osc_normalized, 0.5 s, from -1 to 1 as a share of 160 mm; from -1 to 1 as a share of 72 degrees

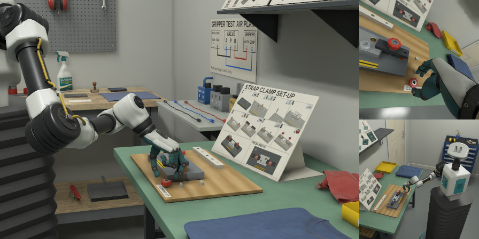R 298 -432 55, 0 0 -100, 58 -81 0, 41, tips 15 19 124, 24 75 125, 6 75 126, -10 41 66, -22 39 59. Base. Camera -741 -1287 481, 77 60 -19, 61 -79 0

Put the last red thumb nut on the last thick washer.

[-0.006, 0.000, -0.094, 0.000, 0.000, 0.000, 0.32, 0.002, 0.033, 0.000, 0.000, -0.025, 0.000, 0.000, -0.022, 0.000, 0.000, 0.000, 0.000, 0.000, 0.000, 0.000, 0.000, 0.000, 0.000]
